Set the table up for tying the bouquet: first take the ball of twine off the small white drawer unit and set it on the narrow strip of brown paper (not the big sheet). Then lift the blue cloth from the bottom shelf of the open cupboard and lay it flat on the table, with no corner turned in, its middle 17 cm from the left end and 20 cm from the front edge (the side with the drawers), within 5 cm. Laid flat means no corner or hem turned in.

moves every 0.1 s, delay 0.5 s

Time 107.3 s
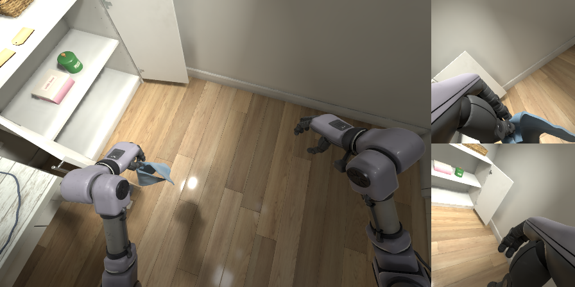C570 R570638302489599504460492591048t515515624i523578625m505578625r486578622l465579609e610635214 L438660293502600508476509403000t518463625i521447626m505452626r489453622l472452610e442653195

B478514521
B468520529
B460525535
B453529542
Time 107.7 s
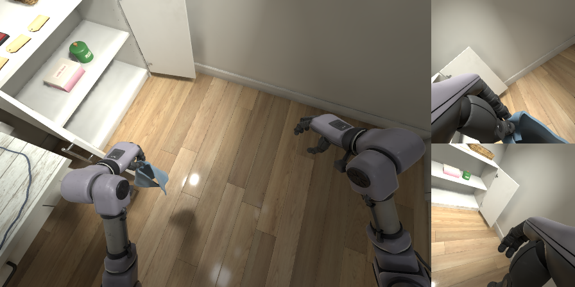C570 R570637302489599504460491591048t515515624i523578625m505578625r486578622l465579609e610635214 L438660293502600509476509403000t518463625i521447626m505452626r489453622l472452610e442653197

B449531546
B444533550
B441535553
B439536556
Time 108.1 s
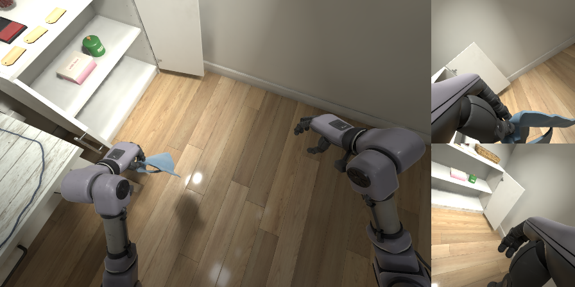C569 R570637302489599504460491591048t515515624i523578625m505578625r486578622l465579609e608636213 L439660293502600509476509403000t518463625i521447626m505452626r489453622l472452610e440653194

B439536555
B441535553
B443534551
B448532548
